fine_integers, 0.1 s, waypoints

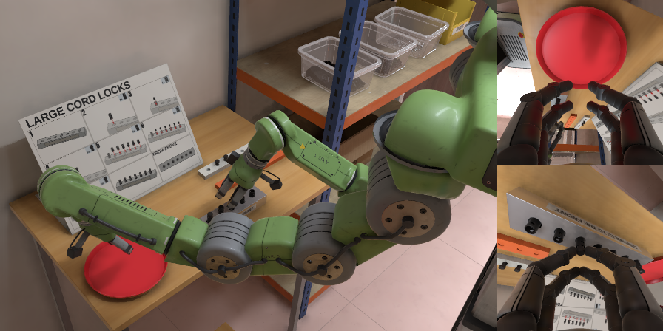R 532 25 67, 41 14 -90, -31 95 0, 9, tips 18 -11 147, 18 14 146, -18 5 146, -18 -7 146. L 607 303 104, 3 -45 -89, 100 7 0, 21, tips 18 19 146, 18 -19 146, -18 -18 146, -18 19 147. Base. Camera -24 780 943, 42 -64 -64, -81 -58 4
53161,2468,6682,-4214,26664,1003,878,1828,-1120,14688,1842,1358,14602,-1842,460,14604,-1842,-653,14606,60679,30268,10435,18879,20148,-4518,2136,1827,1851,14606,1842,-1885,14623,-1842,-1838,14641,-1842,1878,14662,0,0,0

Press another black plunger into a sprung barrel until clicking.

53171,2472,6524,-4218,26662,1013,982,1828,-1157,14647,1842,1440,14579,-1842,525,14567,-1842,-710,14567,60684,30201,10460,18715,20292,-4469,2152,1827,1905,14599,1842,-1906,14629,-1842,-1819,14671,-1842,1888,14658,-64,-18,2
